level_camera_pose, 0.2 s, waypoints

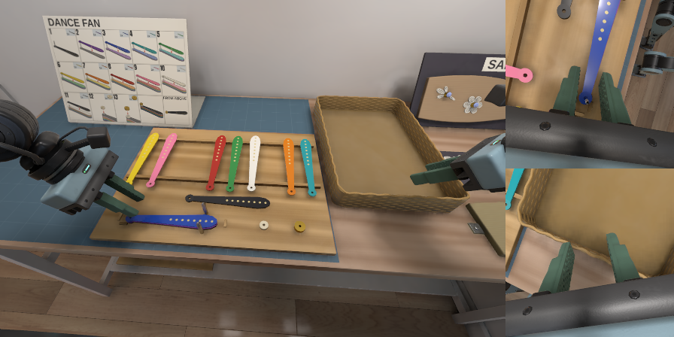R 330 311 255, -27 86 44, 86 1 51, 39. L -234 361 220, 47 88 0, -1 0 -100, 24. Base. Camera 432, 0 76 65, 100 0 0
R583578314473586544586501551039 L441590305547588500499500400024 B500500500

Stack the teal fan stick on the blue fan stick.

L450588307547588506512500401024
